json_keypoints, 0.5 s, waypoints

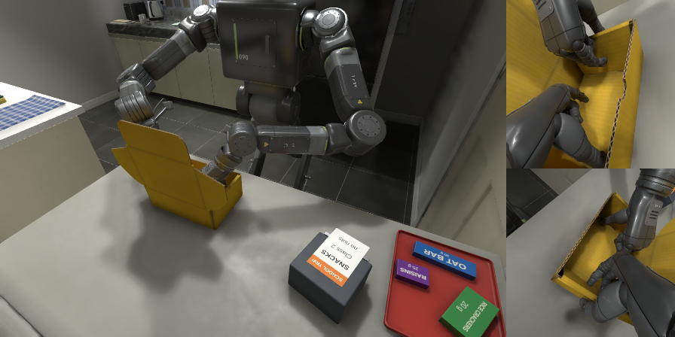R 462 -80 48, 2 -30 -95, -3 95 -30, 11, tips 15 29 123, 16 65 124, 6 43 69, -10 41 62, -21 40 56. L 463 52 13, 1 -1 -100, -68 74 -2, 72, tips 15 14 122, 15 -103 124, 6 -43 74, -10 -40 66, -21 -39 60. Base. Camera 860 434 537, -68 -39 -62, -48 88 -3
{"right": {"points": [460.1, -43.8, 162.7, 462.5, -94.3, 52.8, 461.6, -65.0, 43.6], "thumb": [15.4, 28.6, 123.4], "index": [15.9, 65.3, 124.0], "middle": [6.3, 43.3, 69.3], "ring": [-9.6, 40.6, 61.9], "little": [-21.5, 39.8, 56.1]}, "left": {"points": [461.5, 53.4, 132.9, 431.9, 86.0, 12.1, 493.9, 18.4, 13.6], "thumb": [15.1, 13.7, 122.4], "index": [15.4, -102.6, 124.3], "middle": [6.1, -43.4, 74.2], "ring": [-9.7, -40.2, 66.0], "little": [-21.2, -39.3, 59.6]}, "base": [0.0, 0.0, 0.000]}

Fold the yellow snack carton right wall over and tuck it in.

{"right": {"points": [460.5, -43.6, 155.3, 462.4, -93.9, 45.9, 461.9, -75.1, 39.1], "thumb": [16.3, 45.4, 118.6], "index": [16.9, 53.4, 121.1], "middle": [6.3, 44.3, 67.4], "ring": [-9.7, 40.8, 60.7], "little": [-20.6, 40.8, 54.5]}, "left": {"points": [459.9, 54.9, 119.7, 433.8, 83.1, -0.2, 485.5, 26.7, -0.4], "thumb": [16.0, 3.6, 124.4], "index": [16.4, -91.9, 127.1], "middle": [6.1, -43.4, 74.3], "ring": [-9.7, -40.2, 66.1], "little": [-21.5, -38.6, 59.3]}, "base": [0.0, 0.1, 0.001]}
